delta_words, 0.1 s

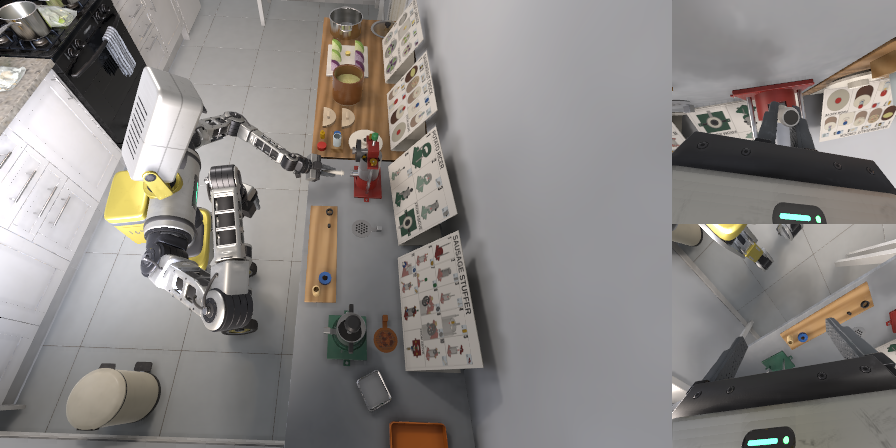R -236 781 428, 0 100 1, 38 -1 93, 110. L 20 1097 866, 87 47 14, 5 -36 93, 17. Base. Camera 1161, 3 88 48, 100 -3 0

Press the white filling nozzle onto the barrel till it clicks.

R right 0 L right 7 tipnear 1 ccw 1 tipright 1 close 16 B500500500
